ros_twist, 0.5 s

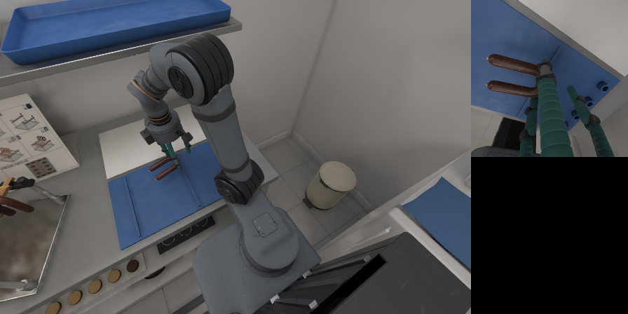R 483 105 83, 0 -3 -100, 96 -29 1, 74. Base. Camera 4 132 667, 51 -30 -81, -50 -87 0

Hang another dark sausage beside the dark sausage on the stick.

twist: {linear: {x: -0.018, y: 0.114, z: 0.079}, angular: {x: -0.32, y: -0.30, z: 0.50}}
gripper: {position: 0.070}
cmd_vel: {linear: {x: 0.000, y: 0.000}, angular: {z: 0.000}}
